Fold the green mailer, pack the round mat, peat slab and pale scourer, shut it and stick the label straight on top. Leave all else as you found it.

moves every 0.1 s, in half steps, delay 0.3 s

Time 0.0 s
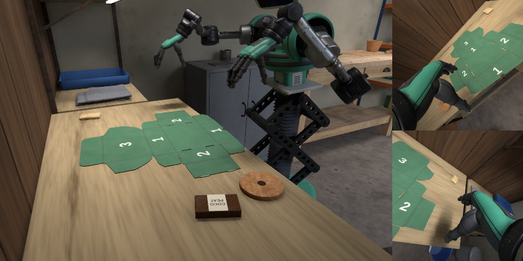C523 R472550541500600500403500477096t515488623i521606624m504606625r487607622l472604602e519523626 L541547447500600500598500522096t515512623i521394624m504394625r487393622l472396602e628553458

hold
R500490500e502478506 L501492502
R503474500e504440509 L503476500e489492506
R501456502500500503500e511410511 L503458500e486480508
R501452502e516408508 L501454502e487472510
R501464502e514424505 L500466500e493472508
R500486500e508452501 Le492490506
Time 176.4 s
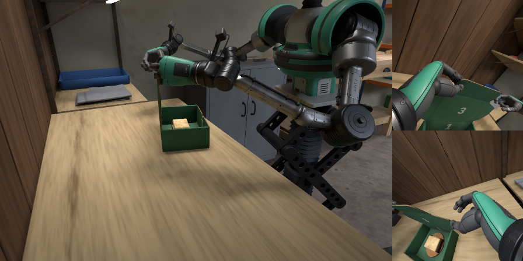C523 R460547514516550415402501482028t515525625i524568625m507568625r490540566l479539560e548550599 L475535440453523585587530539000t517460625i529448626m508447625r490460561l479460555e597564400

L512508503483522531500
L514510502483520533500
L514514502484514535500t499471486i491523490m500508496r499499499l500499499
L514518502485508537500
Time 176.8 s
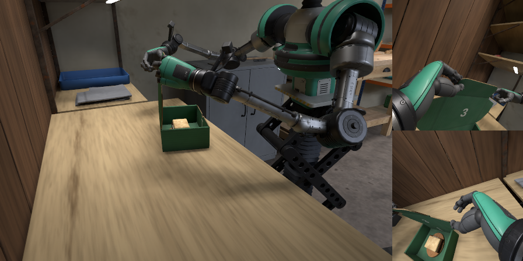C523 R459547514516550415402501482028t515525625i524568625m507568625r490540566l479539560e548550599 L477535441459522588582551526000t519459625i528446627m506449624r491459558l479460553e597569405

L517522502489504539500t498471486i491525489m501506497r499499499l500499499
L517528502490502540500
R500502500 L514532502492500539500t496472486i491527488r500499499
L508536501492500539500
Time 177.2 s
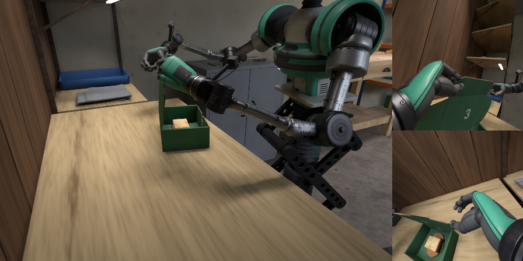C523 R460547514516550415402501482028t515525625i524568625m507568625r490540566l479539560e548550599 L480536441461521590569571513000t520458624i526443627m505450623r490458557l478459552e593573413

L506536501492500539500t495473487
L503536500490500540500e471498525
L503534500492500539500i492524489m499511495e472490509
L503534500492500539500e467486503
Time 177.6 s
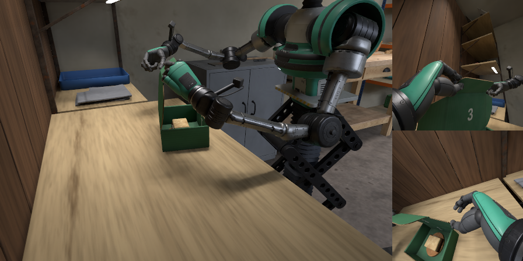C523 R460547514516550415402501482028t515525625i524568625m507568625r490540566l479539560e548550599 L483539442457514589548587509000t519457624i527445627m507447625r490457556l478458551e591577422

L502530499493500540500t499472486i493521490m499512494e458482507
L500530497493500540500
L498528497492500539500i495519491
L495528496492500539500
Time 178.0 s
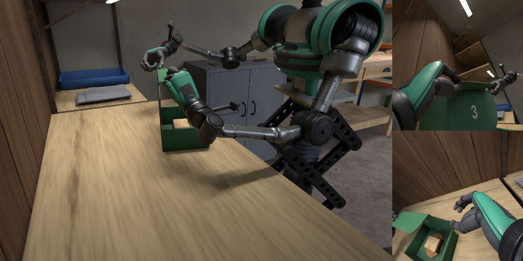C523 R459547514516550415402501482028t515525625i524568625m507568625r490540566l479539560e548550599 L483544442454507588523597504000t514458624i524448626m507445625r490457556l478458551e588576426

L493526498492500539500
L493522498494500532500
Lt503472487m497514493
L502506499
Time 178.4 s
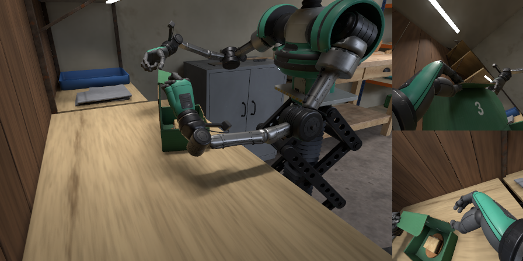C523 R459547514516550415402501482028t515525625i524568625m507568625r490540566l479539560e548550599 L482549442453498588496600500000t513458624i524449626m508444626r490457556l478458551e580573428

hold
Lt505472486i496517492m498515492
L504504499499500498500t503478490i497513494m499512494
L506498501500500490500t501492497i500505498m500504498
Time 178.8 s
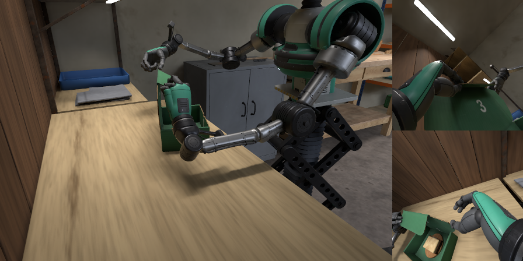C523 R459547514516550415402501482028t515525625i524568625m507568625r490540566l479539560e548550599 L481550442453495588485599498000t513459624i523449626m507444626r490457556l478458551e574569428

L507492500503500480500t500501500i501500500m500499500
L510486500505500474500i499498500m499499500
L511484501505500471500t500502500i499498500m499498500
L512480496504500466500t500502500i500498500m500498500
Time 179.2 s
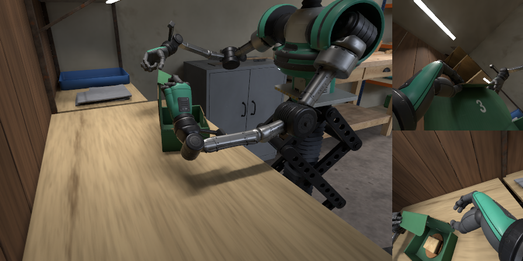C523 R459547514516550415402501482028t515525625i524568625m507568625r490540566l479539560e548550599 L481550442453497588489599498000t513460624i525449626m508443625r490457556l478458551e575570428

L513478490506500462500t500506500i500493500m500495500r500501501l500501501
L517474477507500460500t501510500i499493498m500490499r500503503l500500503e535506470
L522474463508500461500t502512500i500486497m499489499r500502506l500501503e537500459
L527468444508500461500i499486498m499493500r500501504l501503504
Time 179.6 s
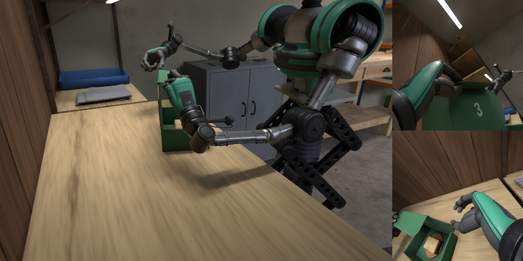C523 R459547514516550415402501482028t515525625i524568625m507568625r490540566l479539560e548550599 L483546441453504588510599501005t513462624i524443627m507440626r490457556l478458551e582574428

L532466430507498460500i499492499m500499500r500500503l501502505
L531464428507498460500i500501501m500502500r500500502
L526466435507500460500r500500502
L515470448508500461500i501504501r500500502l500500502
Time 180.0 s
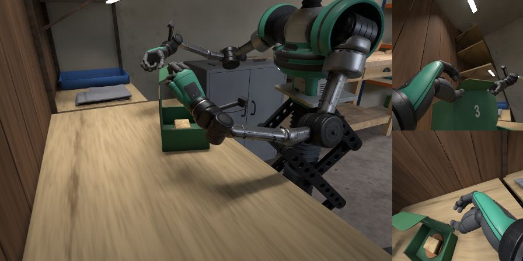C523 R459547514516550415402501482028t515525625i524568625m507568625r490540566l479539560e548550599 L487541432456512589537593506030t514474624i524428624m506429625r490460561l478461555e592576420

L509472456508500461500r500500502
L505476461507500460500i500501500r500500502e511456439
L502476463507500460500e509450436
L497488470504498459500r500500501e503448445
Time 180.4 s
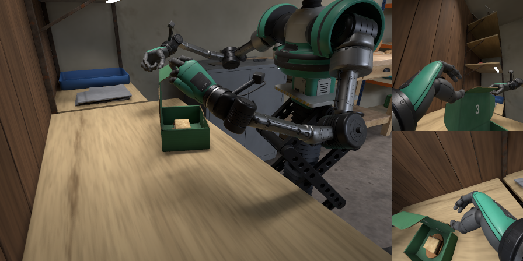C523 R459547514516550415402501482028t515525625i524568625m507568625r490540566l479539560e548550599 L491535420459519589561578511029t514475624i524431625m506431625r490460564l479461559e599571408

L492500476502498460500e495450454
L482514486500496460500
L475528494497496460500
L470534497494496459500
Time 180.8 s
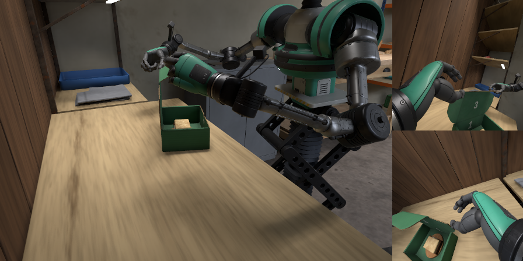C523 R459547514516550415402501482028t515525625i524568625m507568625r490540566l479539560e548550599 L490532413465526590580558514028t514475624i524432625m506431625r490460566l478461560e603563396

L469536499492496460500
L468538497492496460500
L468538497492494460500
L470538497491494459500
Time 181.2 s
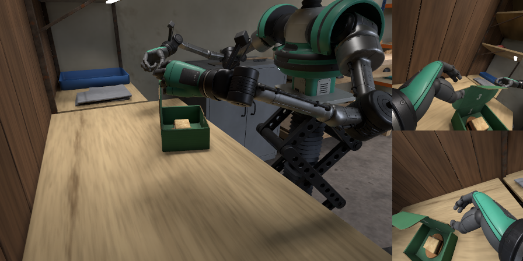C523 R459547514516550415402501482028t515525625i524568625m507568625r490540566l479539560e548550599 L485537411473537589593534515028t514475624i524432625m506431625r490460566l478461560e602553388

L472534499494496462500
L483522498496496475500
L496510501497498490500
hold
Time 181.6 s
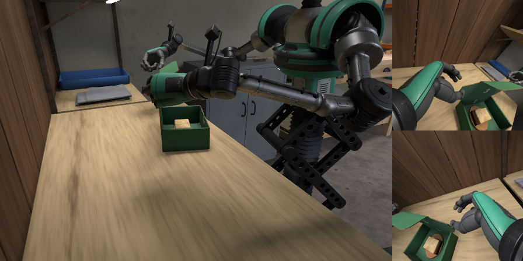C523 R459547514516550415402501482028t515525625i524568625m507568625r490540566l479539560e548550599 L478545411482548586598507517028t514475624i524432625m506431625r490460566l478461560e596546386

L506498501
hold
L503500500
hold
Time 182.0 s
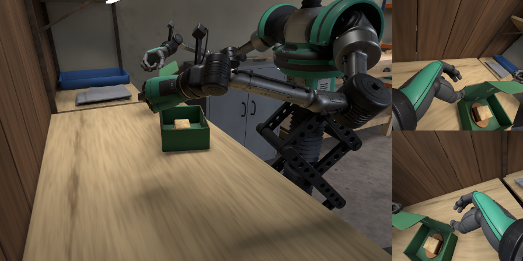C523 R459547514516550415402501482028t515525625i524568625m507568625r490540566l479539560e548550599 L477547411485550585598500517028t514475624i524432625m506431625r490460566l478461560e592543386

L501502502
hold
L504500502
hold
hold
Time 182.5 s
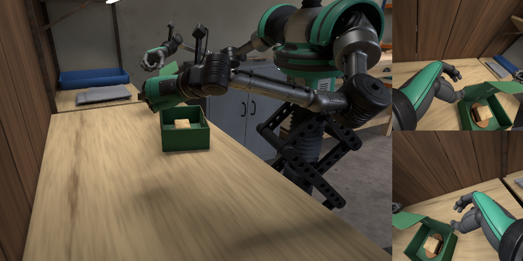C523 R459547514516550415402501482028t515525625i524568625m507568625r490540566l479539560e548550599 L476547411485550585598500517028t514475624i524432625m506431625r490460566l478461560e592543386

hold
R533520470501506502500 L497520532500506500500
R557538443501512502500 L492540562501510502500
R556544435 L493544570
R528530451e497514482 L497530552
R509516473 L501514527500500500500
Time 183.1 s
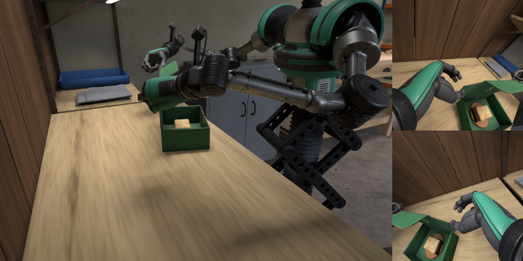C523 R463549510514550415401501484028t515525625i524568625m507568625r490540566l479539560e549550600 L476549415487550586599500515028t514475624i524432625m506431625r490460566l478461560e591544386

R504506489 L503508510
R502500499501500502500 L503502500
hold
hold
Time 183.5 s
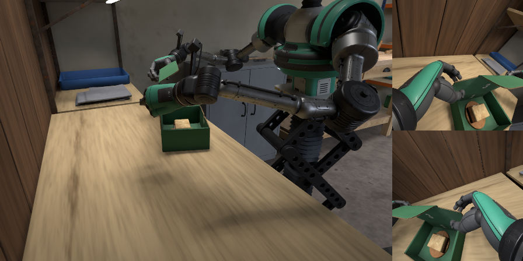C523 R468555502511550414401500487028t515525625i524568625m507568625r490540566l479539560e552553600 L475555423489550586599500513028t514475624i524432625m506431625r490460566l478461560e590548389

hold
hold
L504498499
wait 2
L504500499
hold
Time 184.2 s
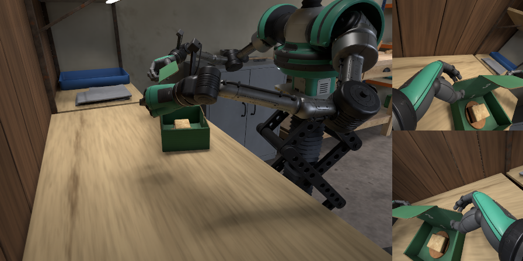C523 R467554502511551414401500487028t515525625i524568625m507568625r490540566l479539560e551553599 L475555423489550586599500513028t514475624i524432625m506431625r490460566l478461560e590548389

hold
Rt500506500i500495500m500495500 Lt501495500i500505500m500505500
hold
Ri500495500m500495500 Lt500495500i500505500m500505500
Rt500505500i500495500m500495500 Lt500496500i500505500m500505500
Rt500505500i500495500m500495500 Lt500496500i500505500m500505500
Rt500505500i500494500m500495500 Lt500496500i500505500m500505500
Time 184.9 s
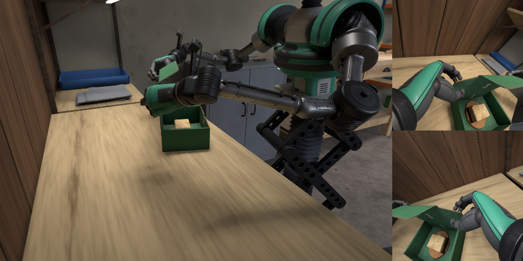C523 R467555502511551414401500487020t515530625i524565625m507565625r490540566l479539560e551553599 L475555423489550586599500513021t515471624i524436625m506435625r490460566l478461560e590548389

Rt500505500i500494500m500495500 Lt500495500i500505500m500505500
Rt500505500i500494500m500494500 Lt500495500i500505500m500505500
Rt500505500i500494500m500494500 Lt500495500i500505500m500505500
Rt500505500i500495500m500495500 Lt500495500i500505500m500505500
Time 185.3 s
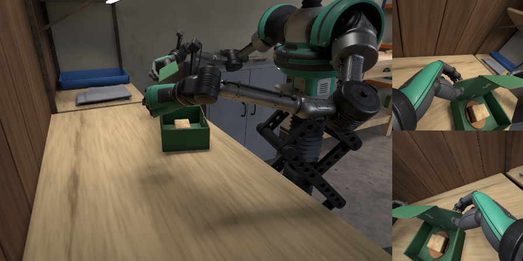C523 R467555502511551414401500487009t515535625i524559626m507559626r490540566l479539560e551553599 L475555423489550586599500513011t515466624i524441625m506441625r490460566l478461560e590548389

R507502500500508500500t500508497i499496498m499497498r500500499l500500499 L507502502500492500500t500498500m500501500
R512502499500524500500t501516493i498494496m499494495r500500497l501500497 L511502504500476500500t501492497i499503498m500503498r500500499l500500499
R516504495500536500500t502521490i497492495m499492494 L514502509500464500500t502484494i498506497m499506496r500500497l501500497
R519504495500540500500t502519492m499491495r500500497l501500497 L517502509500460500500t502480491i497508496m499509495e542482476
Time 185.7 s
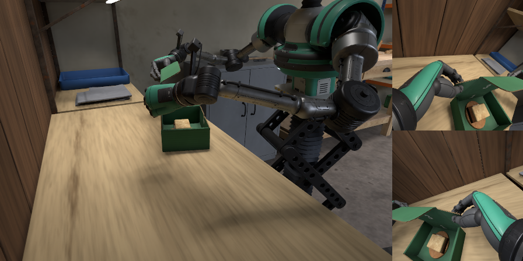C523 R467554502511551414401500487000t515538625i525553626m507554626r490540566l479539560e551553600 L475555423489550586599500513001t515462625i524447626m506446626r490460566l478461560e590548389

R518504494500540500500i497490496m499489495r500500497l501500497 L516502511500460500500i497509496m499510495r500500497l501499497
R518504494500540497500r500500497 L516502511500460500500t503482493i497510496m499511495r500500497l501499497
R520504493500538497500r500500497l500500498 L518502514500460500500
R524506492500538497500r500500497l500500498 L521504514502462499500r500500497l500500498
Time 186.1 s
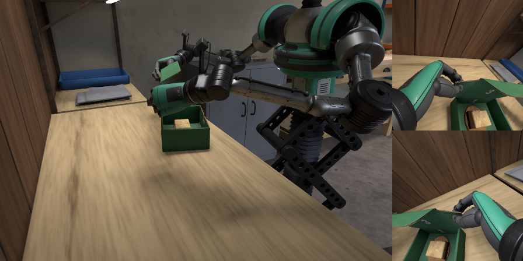C523 R469555502493551414400499507000t515541624i524553625m506555625r490540563l479539557e555556600 L476555424472550582595500533000t515459624i524447625m506446625r490460563l479461557e599546385

R527506489500536500500 L522504516502464499500
R529508488500534500500t504517493r500501498l500501498 L522504519500464500500m500512493r500499497l500500498
R529506483502532499500e503534442 L524502522501466502500
R530506480500532497500e498530438 L524502525501466502500
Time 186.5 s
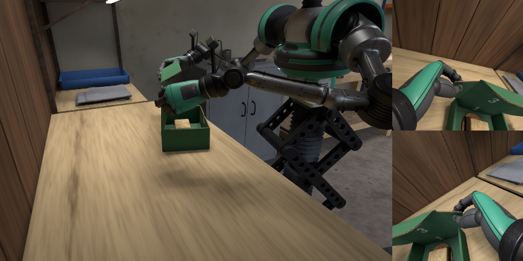C523 R471554501471551419406500534000t514541623i523553625m507555626r491540559l479539554e559565593 L479555425451550571582500557000t514459624i523448625m506445626r490460560l479460554e606543382

R529506475500530497500m498487493r499501499l500501499e494526436 L519502525503470500500r500499499l500499499
R527506472502526499500 L516500528502472499500
R523506470502524499500i498490496m499489494r499501499l500501499 L513500527500474500500
R520508470502520499500 L510502530500476500500m498510495r499499499l500499499
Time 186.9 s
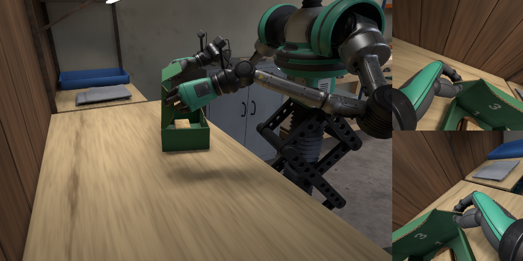C523 R475554500452550428416499555000t515541624i523553625m507555626r491541558l479540552e562572584 L482555427436550558567501574000t514459624i523447625m507446625r490459557l479460553e609551386

R517506469502516499500m501491496r500501499 L507502530500482500500
R514506469502512499500 L505500529500486500500
R511506469502508499500 L502500526500490500500m500508496r500499499
R508504468500504497500t499519493r500501500 L499500526500494500500e470514523
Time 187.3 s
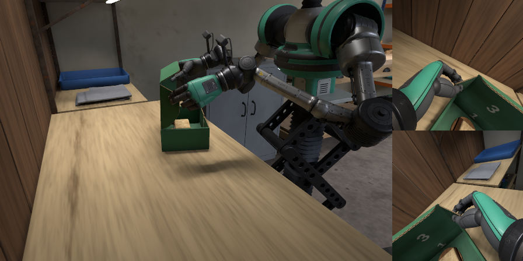C523 R479554497440550438428499569000t516540624i524554625m505553624r490542557l478542551e562576573 L484555432426550545552500585000t515460624i523447626m506447624r490458557l478459552e606560393

R510508470500500500500 L501502524501498502500e477508515
R513514477 L506508521
R521522484500494503500 L516516518501504504500t499481493
R529528488499494506500 L525522516500506507500
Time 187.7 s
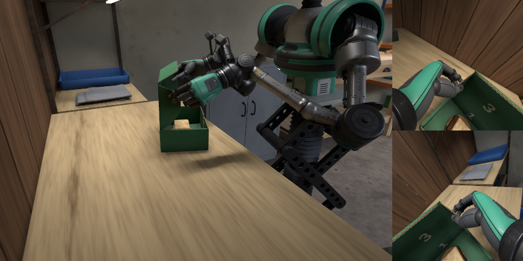C523 R480554493434550444435499576000t518540624i524556626m507554625r490542556l478542551e561577565 L485555435422550538544501590000t517460624i523444626m506447625r490457556l478458551e602564398

R533534490499492508500 L529528515500506510500t498481492
R534538492500492510500e524506532 L531532514500506510500
R534542492499492511500e526504533 L531534514499506511500
R532546493499494511500t499518493m497488494e526502531 L529536515500506513500
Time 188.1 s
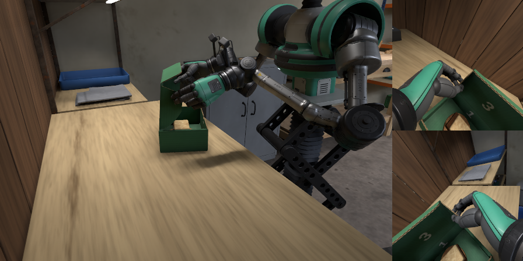C523 R483555493431547445436497577001t517540624i524556626m508555625r490543556l478542551e564578566 L487557436420547536543503590002t517461625i524442627m506445625r490457556l478458551e605566399

R531546494500494510500 L528538514500506513500
R528548497502494509500 L524538512500506513500
R523550497500494507500t500518492m500489494 L522542509499504508500
R522554499502494506500 L519546505499504506500t500481492
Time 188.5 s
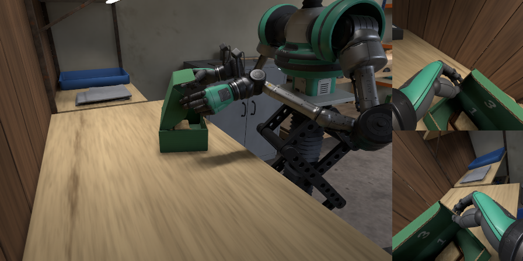C523 R489560493427538443436492577001t516541624i524557626m507556626r490543556l478542551e570579572 L493561437415539536542509590002t515461624i524442627m506445626r490457556l478458551e616567399

R517548499502496506500 L518546501499504506500e522502506
R516548501501496504500 L516546498499504506500
R512538499501496502500 L513536497
R509530498502496499500 L507528500500502500500
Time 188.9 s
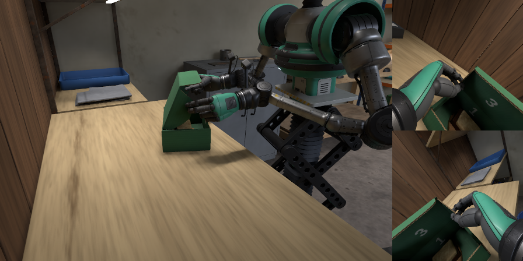C523 R493564494424530442437487576000t523543624i525559627m506556626r490543556l478542551e575579578 L497565438412531536542514590000t523458624i525441627m506445626r490457556l478458551e624568402

hold
hold
hold
R499502496 L500502500
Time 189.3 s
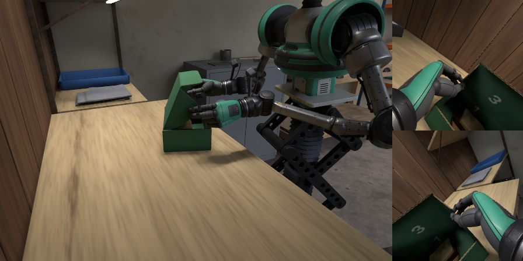C523 R494568495423526442437484576000t523543623i525558627m507556626r490543556l478542551e577579580 L499568438411527537542516589000t524458623i524442627m506446625r490457556l478458551e628568402

R494486495 L494486502
R487478487 L490478503
R487480477e472500473 L486478505
R494488469t497518492i498487495m499492496e474500469 L490488507i498513495m500507497
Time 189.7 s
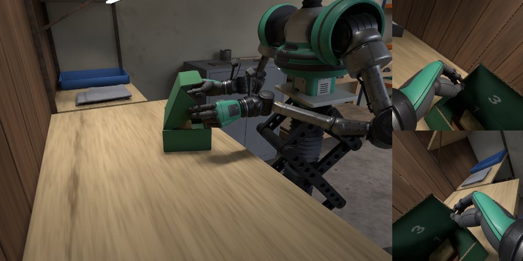C523 R494567495423528442437485576000t522542624i525558627m506555625r490543556l478542551e577579580 L499568438411528537542516589000t524458624i524442627m506446625r490457556l478458551e628568402

R498494468 L493494508
R503500478
Rm500494498 L500502507
hold
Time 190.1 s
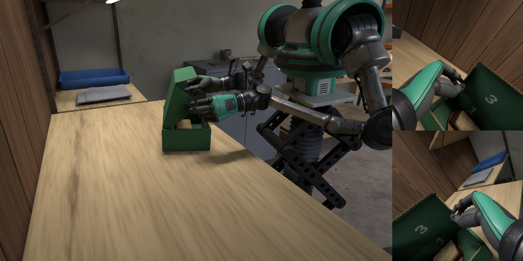C523 R492564492423528442437485576000t522540624i524557626m506553624r490543556l478542551e574580576 L497564438411528536542516589000t524460624i524443627m506448624r490457556l478458551e624569402

Lt493480492m499505498
hold
R503506490 L501508504
R506514488 L502516506
